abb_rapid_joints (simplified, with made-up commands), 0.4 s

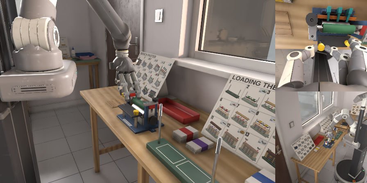R joints -85 35 -56 135 39 40 53, 376 192 146, 3 -6 -100, 29 -95 7, 18, tips 0 -22 175, 30 94 177, 0 20 178, -30 96 176. Torso joints 755. Base. Camera 236 -723 463, 21 92 -32, 98 -22 2
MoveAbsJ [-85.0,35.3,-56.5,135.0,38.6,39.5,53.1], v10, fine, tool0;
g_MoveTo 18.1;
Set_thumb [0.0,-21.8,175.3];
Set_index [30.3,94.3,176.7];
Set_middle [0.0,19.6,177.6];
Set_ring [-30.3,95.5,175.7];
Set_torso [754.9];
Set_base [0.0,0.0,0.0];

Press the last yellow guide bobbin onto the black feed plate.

MoveAbsJ [-80.1,37.4,-50.8,135.3,45.2,35.6,49.6], v80, fine, tool0;
g_MoveTo 3.3;
Set_thumb [0.0,-2.0,167.3];
Set_middle [0.0,-10.4,163.6];
Set_ring [-30.3,94.2,176.3];
